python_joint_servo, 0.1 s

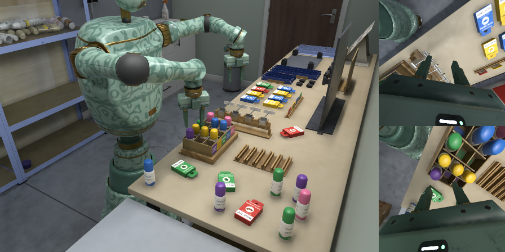R joints 107 26 -109 114 -112 86 -69, 397 -78 151, 0 2 -100, 76 65 1, 50. L joints 109 72 -104 116 125 -105 27, 410 360 190, 0 2 -100, 76 65 2, 50. Torso joints 355. Base. Camera 858 -1004 697, -41 78 -48, 89 45 -2
right.servo_j([1.867, 0.461, -1.900, 1.996, -1.952, 1.499, -1.212])
right.gripper.move(0.050)
left.servo_j([1.899, 1.263, -1.819, 2.024, 2.177, -1.838, 0.474])
left.gripper.move(0.050)
torso.move(0.355)
base.move(0.000, 0.000, 0.000)

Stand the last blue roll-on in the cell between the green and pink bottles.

right.servo_j([1.897, 0.617, -1.947, 2.111, -1.973, 1.497, -1.247])
left.servo_j([1.899, 1.263, -1.819, 2.025, 2.177, -1.839, 0.475])
